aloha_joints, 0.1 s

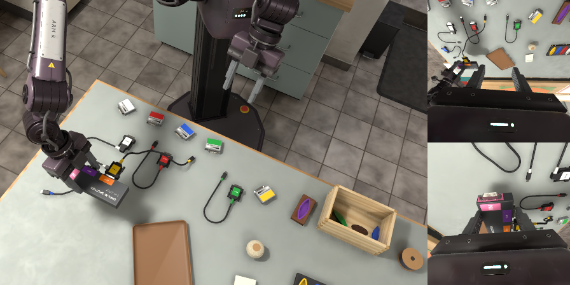R joints -17 116 -10 85 -45 40 54, 464 -538 952, 23 26 -94, -76 65 -1, 66. L joints 141 6 -101 96 -56 28 148, 436 -148 1181, 31 -34 -89, 74 67 0, 56. Torso joints 701. Camera 926 -417 1895, -45 21 -87, 26 96 10
[2.466, 0.102, -1.762, 1.683, -0.975, 0.497, 2.577, 0.51, -0.296, 2.020, -0.167, 1.485, -0.784, 0.693, 0.950, 0.60, 0.701]

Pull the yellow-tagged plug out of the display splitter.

[2.461, 0.128, -1.748, 1.714, -0.936, 0.472, 2.541, 0.51, -0.060, 2.082, -0.265, 1.584, -0.894, 0.736, 0.958, 0.51, 0.702]
